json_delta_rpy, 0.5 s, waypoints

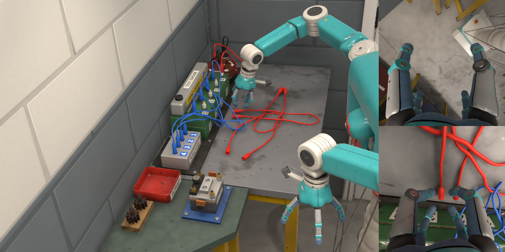R 473 -464 853, 22 -1 -98, 74 65 16, 39, tips 0 -26 123, 26 0 123, 0 27 123, -26 0 123. L 328 346 984, 0 -1 -100, -1 -100 1, 126, tips 0 73 123, 73 0 123, 0 -73 123, -73 0 123. Base. Camera 528 1243 1881, 8 -83 -55, -100 -4 -9

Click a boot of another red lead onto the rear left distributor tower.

{"right": {"position": {"x": 0.8, "y": -0.7, "z": -4.8}, "rotation": {"roll": 0.0, "pitch": -0.1, "yaw": 0.1}, "thumb": {"thumb_x": 0.0, "thumb_y": -0.4, "thumb_z": 0.0}, "index": {"index_x": 0.9, "index_y": 0.0, "index_z": 0.0}, "middle": {"middle_x": 0.0, "middle_y": 0.0, "middle_z": -0.2}, "ring": {"ring_x": 0.2, "ring_y": 0.0, "ring_z": 0.0}}, "left": {"position": {"x": 0.0, "y": 0.1, "z": -0.1}, "rotation": {"roll": 0.3, "pitch": -0.2, "yaw": 0.4}}, "base": {"forward": 0.2, "left": 0.0, "turn_left": 0.0}}
